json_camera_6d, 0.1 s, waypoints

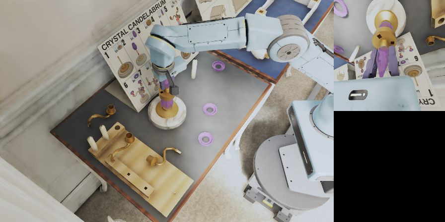R -10 -86 888, 0 54 84, -84 46 -30, 23. Camera 878, -1 -55 -84
{"arm": {"position": [-0.010, -0.086, 0.888], "rotation": [0.548, 0.701, -0.456, -0.837, 0.461, -0.296], "gripper": 0.023}}

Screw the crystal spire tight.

{"arm": {"position": [-0.010, -0.088, 0.890], "rotation": [0.308, 0.795, -0.523, -0.951, 0.259, -0.167], "gripper": 0.001}}
